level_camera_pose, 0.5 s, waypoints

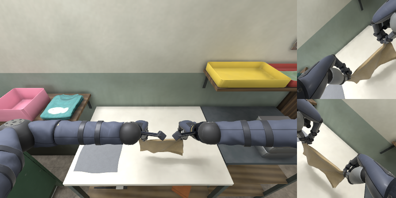R 156 545 362, -5 100 3, -16 -4 99, 0, tips 16 48 122, 18 59 126, 3 46 121, -10 43 56, -22 42 51. L -20 545 362, 5 100 4, -15 4 -99, 0, tips 14 -40 125, 24 -49 125, 6 -52 126, -10 -43 56, -22 -42 51. Base. Head 0 40. Camera 722, 0 64 77, 100 0 0
R539636341495600503484496599000t500500500i500500500m500500500r500500500l500500500 L495636341505600504485504401000t500500500i500500500m500500500r500500500l500500500 B500500500 E500500

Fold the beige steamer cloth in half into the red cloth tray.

Rt503523487i502478491m502494496l500500501 Lt502484494i497507497m500507497r499500501 E501500
